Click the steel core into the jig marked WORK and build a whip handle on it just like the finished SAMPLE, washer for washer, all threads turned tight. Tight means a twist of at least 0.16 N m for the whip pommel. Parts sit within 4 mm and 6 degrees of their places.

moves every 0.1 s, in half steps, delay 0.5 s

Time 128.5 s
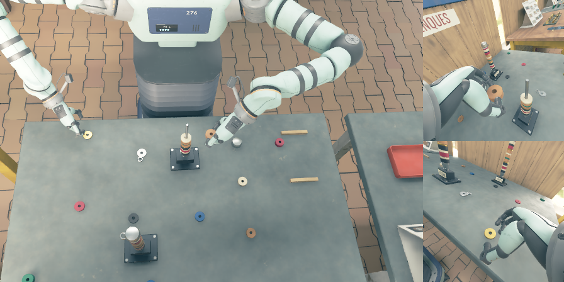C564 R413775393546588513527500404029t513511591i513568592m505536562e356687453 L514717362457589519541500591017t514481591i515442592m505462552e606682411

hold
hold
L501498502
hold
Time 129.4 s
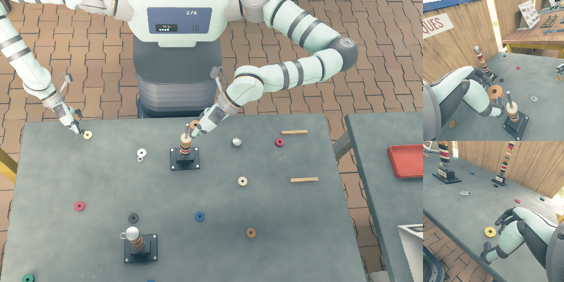C564 R413776393546588513527500404029t513511591i513568592m505536562e356687453 L506717365457588519541500591017t514481591i514442592m505462552e603681408

R501496502
hold
Re499508507
Re498520519
Re498530528
R501496502e500550545
Re505572560
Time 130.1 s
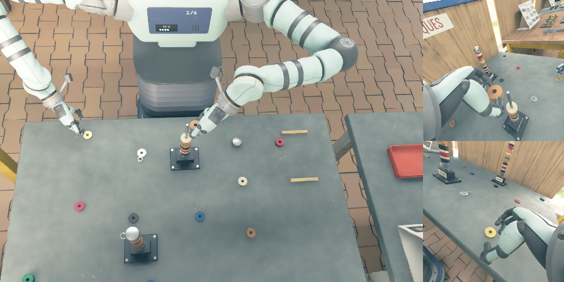C564 R414775393546588513527500404029t513511591i513568592m505536562e356687453 L506717365457588519541500591017t514481591i514442592m505462552e603681408

Re514588569
Re528604569
Re540610563
Re551612553
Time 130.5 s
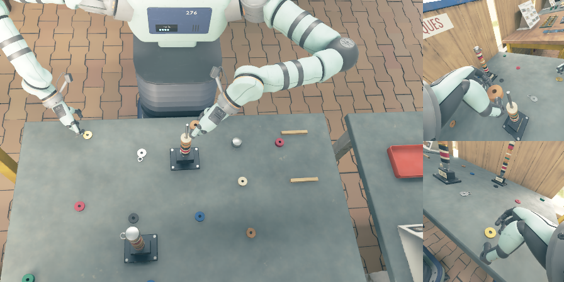C564 R414775393546588513528500404029t513511591i513568592m505536562e356694460 L506717365457588519541500591017t514481591i514442592m505462552e603681408

Re563612540
R501498502501500502500e560592526
Re533546508
hold
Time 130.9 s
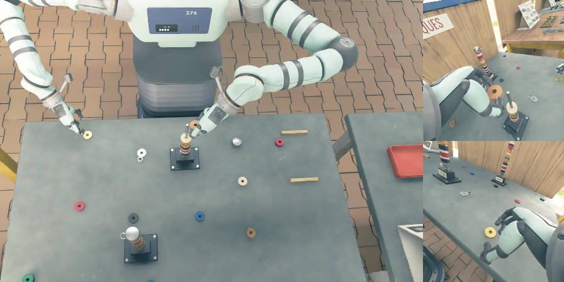C564 R414775393546588513527500404029t513511591i513568592m505536562e361715475 L506717365457588519541500591017t514481591i514442592m505462552e603681408

hold
hold
R509508487t500502499i500499499 L492496506
R518520473t500505499i500496499m500500499 L486496512
